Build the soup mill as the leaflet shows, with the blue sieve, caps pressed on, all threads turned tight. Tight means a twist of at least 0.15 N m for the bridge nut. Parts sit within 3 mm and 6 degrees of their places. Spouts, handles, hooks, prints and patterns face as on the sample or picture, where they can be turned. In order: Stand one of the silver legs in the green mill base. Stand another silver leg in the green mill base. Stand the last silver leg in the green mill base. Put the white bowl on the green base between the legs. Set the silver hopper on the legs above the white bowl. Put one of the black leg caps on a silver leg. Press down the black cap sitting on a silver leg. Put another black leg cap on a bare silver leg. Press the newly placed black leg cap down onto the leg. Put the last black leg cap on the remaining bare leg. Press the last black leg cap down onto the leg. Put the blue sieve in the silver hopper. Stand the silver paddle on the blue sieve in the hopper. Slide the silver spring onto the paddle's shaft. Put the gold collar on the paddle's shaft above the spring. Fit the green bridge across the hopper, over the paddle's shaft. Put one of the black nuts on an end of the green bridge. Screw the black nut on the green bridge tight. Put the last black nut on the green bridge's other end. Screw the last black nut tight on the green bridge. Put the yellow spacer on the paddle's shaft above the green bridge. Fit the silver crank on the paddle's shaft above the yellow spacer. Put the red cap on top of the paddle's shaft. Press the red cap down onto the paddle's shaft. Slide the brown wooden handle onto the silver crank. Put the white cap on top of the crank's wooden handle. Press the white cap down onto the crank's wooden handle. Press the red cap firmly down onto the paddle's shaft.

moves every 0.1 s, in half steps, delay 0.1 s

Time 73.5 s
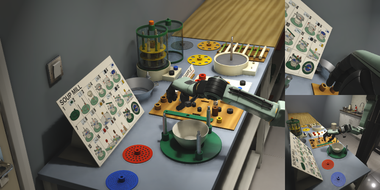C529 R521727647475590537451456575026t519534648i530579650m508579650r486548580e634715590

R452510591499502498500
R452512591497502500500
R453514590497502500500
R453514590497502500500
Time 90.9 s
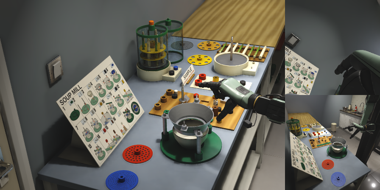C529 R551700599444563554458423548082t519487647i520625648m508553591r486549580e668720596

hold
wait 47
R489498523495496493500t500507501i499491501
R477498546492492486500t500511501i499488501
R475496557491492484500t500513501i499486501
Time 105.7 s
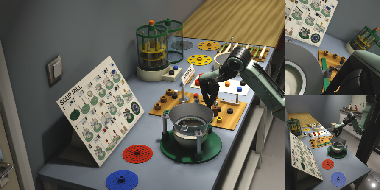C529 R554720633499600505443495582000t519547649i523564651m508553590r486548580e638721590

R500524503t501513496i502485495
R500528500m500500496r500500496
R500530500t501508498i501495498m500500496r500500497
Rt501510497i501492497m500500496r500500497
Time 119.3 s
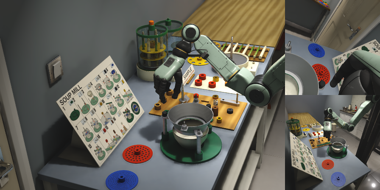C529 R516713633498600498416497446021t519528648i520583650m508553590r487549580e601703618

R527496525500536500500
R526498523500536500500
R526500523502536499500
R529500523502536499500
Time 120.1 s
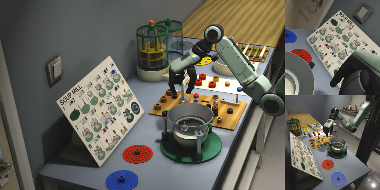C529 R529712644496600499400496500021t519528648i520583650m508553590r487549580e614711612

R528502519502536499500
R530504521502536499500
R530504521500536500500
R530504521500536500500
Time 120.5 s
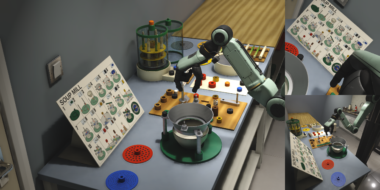C529 R535712648497600501404497528021t519528648i520583650m508553590r487549580e619714609

R528504522502536499500
R526504523502536499500
R525504524500536500500
R525508524500536500500
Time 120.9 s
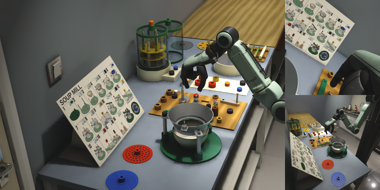C529 R542713654497600501416496554021t519528648i520583650m508553590r487549580e623716606

R521508527502536499500
R520508528502534499500
R518510529502536499500
R515512531502536499500
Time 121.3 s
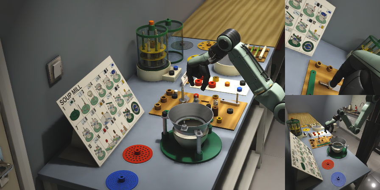C529 R547715660497600502434496575021t519528648i520583650m508553590r487549580e625717604

R512512531500536500500
R509514533500536500500
R505520541502532499500
R500526552502526499500
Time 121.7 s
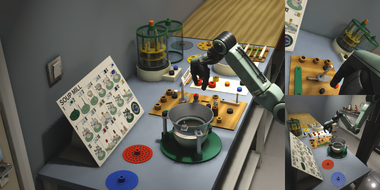C529 R549718667498600503457496590021t519528648i520583650m508553590r487549580e624716604

R492542565500516500500
R486560574500506500500
R485576565
R486586549
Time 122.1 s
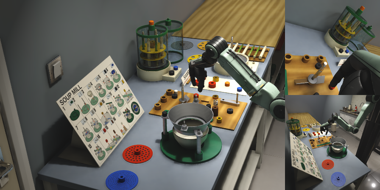C529 R547729682499600502467497594021t519528648i520583650m508553590r487549580e622715608

R489582530
R494568512
R500542503
R502516499
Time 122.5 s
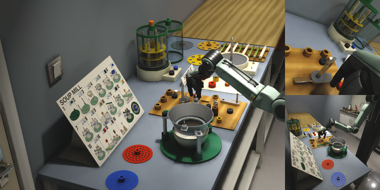C529 R546746688499600502467497594021t519528648i520583650m508553590r487549580e624715608

hold
hold
R497512500t500502501i500496500
R497522500t500505501i501493500
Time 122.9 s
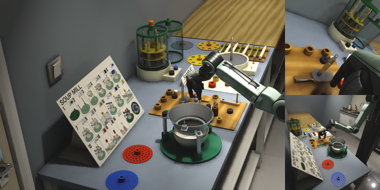C529 R546747688498600503467496594021t519528648i520583650m508553590r487549580e625716608

R500524500t500505500
R500522500t500506500i501493500
R500516500t500506500i501494500
R500510500t500505500i501494500
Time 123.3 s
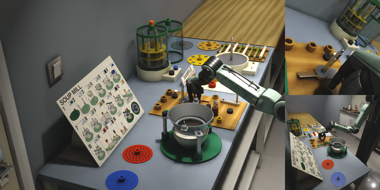C529 R545752688498600503467497594011t519534649i521575651m508553590r487549580e626716607

R500506500t500505500i501494500
Rt500502499i500498499
Rt500505498i500495498m500499499r500500499
Rt501507498i501493498m500499496r500500496
Ri501493498
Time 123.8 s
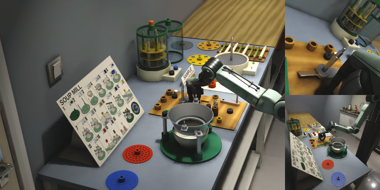C529 R545753688498600503467496594006t519537649i521572650m508553589r487549580e626716607

Rm500500496r500500496
Rm500500496r500500497
Rm500500496r500500497
R500498500m500500496r500500497
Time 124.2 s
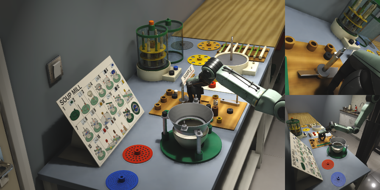C529 R545753688498600503467496594005t519537649i521571650m508552584r487549575e626716607

R500490500m500500496r500501497
R500478497502498499500
R506464484502490499500m500501497r500501498
R514456468500480500500
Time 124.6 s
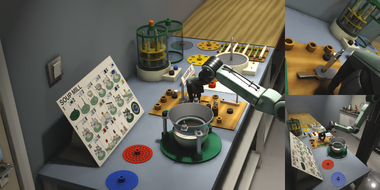C529 R545751687499600504466496594005t519537649i521571650m508552580r487550571e626716607

R521452450500472500500r500501498
R525448438500468500500
R527450431497466500500
R527452427497464500500
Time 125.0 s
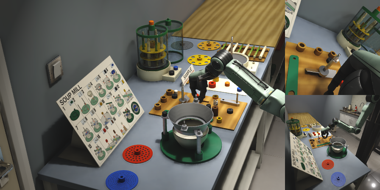C529 R549740677498600504448495585006t519537649i521571650m508554578r487551569e632719602

R524452427499464498500
R521454426499464498500
R518454426497464500500
R514454424497464500500
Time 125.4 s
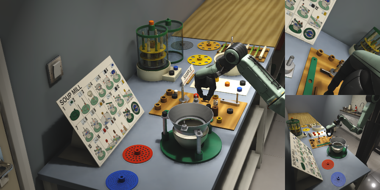C529 R555729661497600504427495568006t519537649i521571650m508554578r487551569e638720597

R510456421499464498500
R507458421499464498500
R502458420496464498500
R495460417496464498500
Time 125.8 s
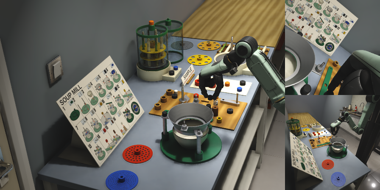C529 R557719643496600503411495546006t519537649i521571650m508554578r487551569e640721595

R489462419497464500500
R483464418497464500500
R478468417497464500500
R472472419499464498500
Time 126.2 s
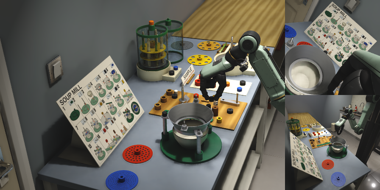C529 R555711625496600502402496520006t519537649i521571650m508554578r487551569e636720596

R466476418499464498500
R464480418497464500500
R461490417497464500500
R459504421497464500500
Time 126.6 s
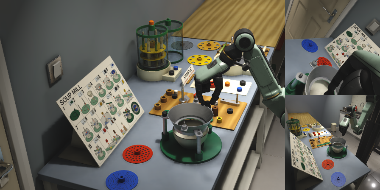C529 R548705607497600501400497493006t519537649i521571650m508554578r487551569e627718596

R463526431497466500500
R468544442498468501500
R479548463498472501500
R491544484497480502500
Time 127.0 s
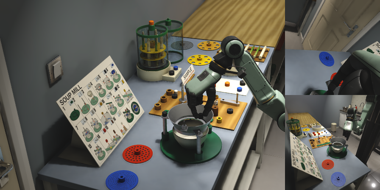C529 R540710592498600500406498467006t519537649i521571650m508554578r487551569e624718593

R498528497497490502500
hold
hold
hold
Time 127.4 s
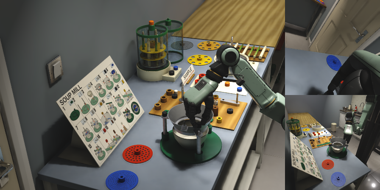C529 R539716590497600499409497458006t519537649i521571650m508554578r487551569e627718593

R499514498499500498500
R499526498
R499524498
R499514498
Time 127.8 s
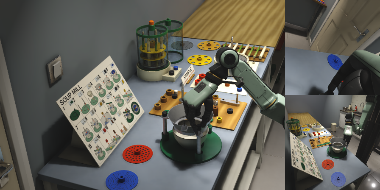C529 R539719590498600498409497458006t519537649i521571650m508554578r487551569e629719592

R500512500
R500510500
R500510500
R500508500
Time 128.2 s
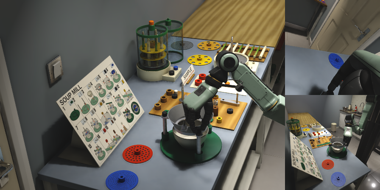C529 R539722589498600498409497458006t519537649i521571650m508554578r487551569e631719592

R500504500
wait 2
Rt501505499i501496499
Rt500502500i500499500
Rt500499500i500501500
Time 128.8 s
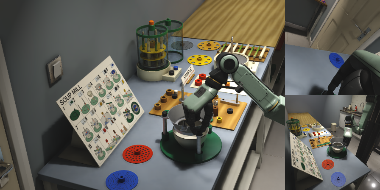C529 R539723589497600498409497458006t520537649i521571650m508554578r487551569e631720592

R500498500
R500492500t500499500i500501500
R500486500t500499500
R500482503t500497500i499503500
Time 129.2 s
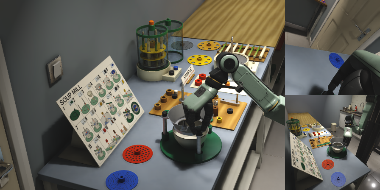C529 R539722589497600498409497458008t519536649i521572650m508554578r487551569e631719592

R500482503
R501488502t500499500i499504500m500500502r500499502
Rt501501500r500498506
Rt500502500m500497506r500499507
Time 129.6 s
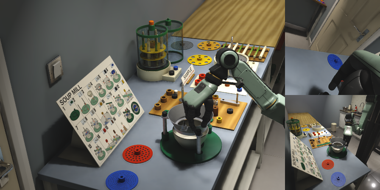C529 R539719590497600498409497458012t519533649i521575650m509553578r487550569e629719592

Rm500498506r500499507
Rt500503500i500497500m499500509r500499506
Rt500506500i501494500
Rt500506500i501493500r500500502
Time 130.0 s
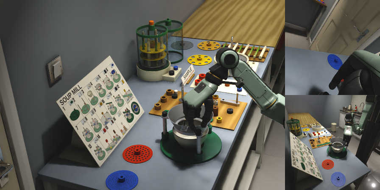C529 R539719590497600498409497458010t519535649i521577651m508551585r487548578e629719592

Rt500506500i501493500
Rt500505500i501494500
Rt500505500i501494500
Rt500505500i501494500
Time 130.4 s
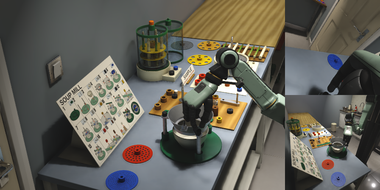C529 R539719590497600498409497458000t520542649i522568651m508553589r487548580e629719592

R498502501t500506500
R498506501t500504499
R500510500t500505498i500494498m500500499r500500499
R502516499t500509497i501489497m500500497r500500497
